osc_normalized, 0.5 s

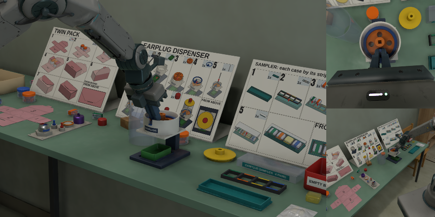R 662 -19 137, 44 22 -87, 45 -89 0, 5. Camera -6 -1369 623, 44 85 -29, 89 -45 3

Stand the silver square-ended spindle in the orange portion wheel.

[-0.007, -0.005, 0.014, -0.003, -0.003, -0.001, 0.67]
